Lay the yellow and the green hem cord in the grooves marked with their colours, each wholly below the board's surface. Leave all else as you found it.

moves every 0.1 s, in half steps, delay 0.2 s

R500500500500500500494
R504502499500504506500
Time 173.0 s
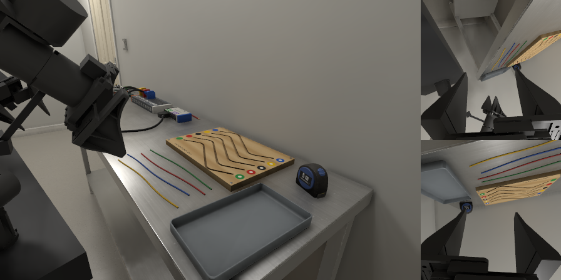C523 R463539341561566544459478589075 L375555409572565478554467578075

R511506499503512518486
R523518500506522537500
R536532504510536557484
R548544506512548574500
R551560511510556588492
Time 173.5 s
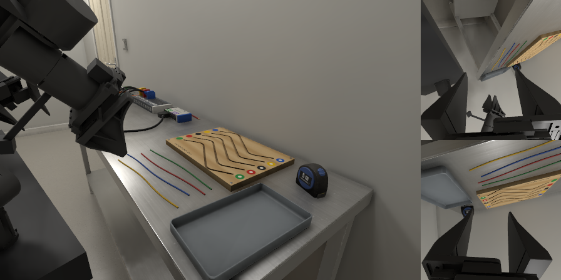C523 R465542341554572543467471590039 L375555409572565478554467578075

R554568509507564598500
R556564508501568598500
R560560507494572598500
R563558506488574599500
R552560507482572599500
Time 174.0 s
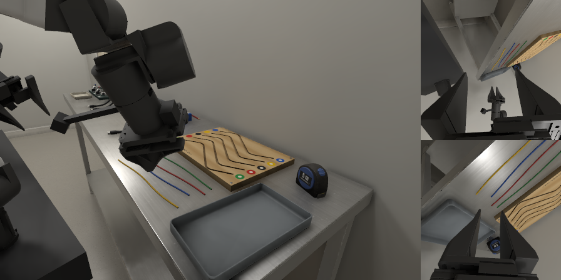C523 R480555343519592534521462590031 L375555409572565478554467578075

R531564509474568597500
R503560511472558588500
R480550511472546573500
R471532508478534554500
R474514503483522537500
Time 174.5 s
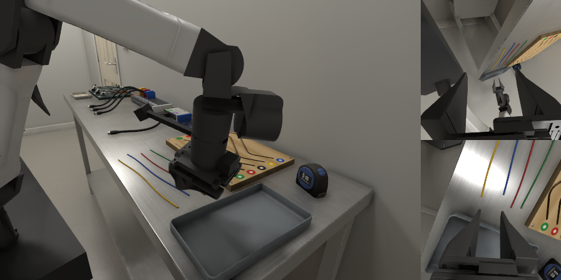C523 R488567345483595525561491579031 L375555409572565478554467578075

hold
hold
R496504501492504506500
R499508504496500499500
R500514506499498489496
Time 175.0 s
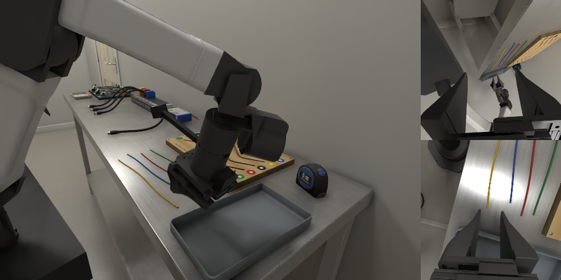C523 R486567346475594523567499574031 L375555409572565478554467578075

R494528513501498488500
R488544519503498488500
R487552523504500493500
R493556523506500495500
R502552521506502495500
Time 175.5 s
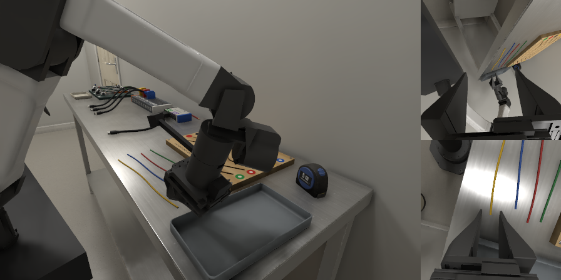C523 R482575347473594523566500575027 L375555409572565478554467578075

R505548518505504497500
R504546516
R502544515
R498538514503502503500
hold
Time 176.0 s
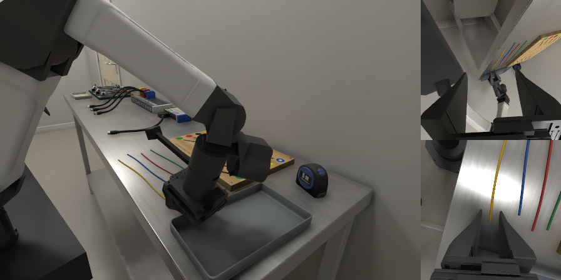C523 R483579347476594524566498575027 L375555409572565478554467578075

hold
R494532513503502505479
hold
hold
R501530517506502502500
hold
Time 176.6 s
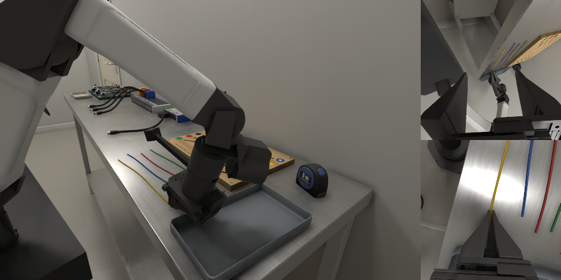C523 R482580347475594523566499575003 L375555409572565478554467578075

hold
R506508516506502493500
R508486515506502485500
R508470509503496476500
R503456503500492471500
R491428502499488468500
R479400502497484466500
R479374508497480460500
R481356515498478456500
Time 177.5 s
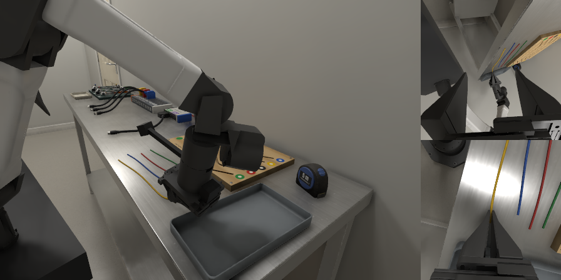C523 R482570348489597523563489577003 L375555409572565478554467578075

R471350521498474456500
R462348524498472458500
R456346529498468456500
R449346531498466456500
R441348531498464456500
